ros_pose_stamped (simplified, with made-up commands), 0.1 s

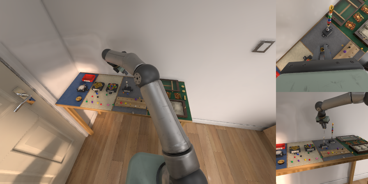R 659 357 205, 39 -33 -86, -64 -77 0, 13. Camera 9 161 743, 65 10 -76, 15 -99 0
pose: {position: {x: 0.6591, y: 0.3570, z: 0.2046}, orientation: {x: 0.907, y: -0.330, z: 0.246, w: 0.091}}
gripper: {position: 0.0125}

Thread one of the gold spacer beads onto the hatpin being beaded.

pose: {position: {x: 0.6591, y: 0.3570, z: 0.1676}, orientation: {x: 0.907, y: -0.330, z: 0.246, w: 0.090}}
gripper: {position: 0.0090}
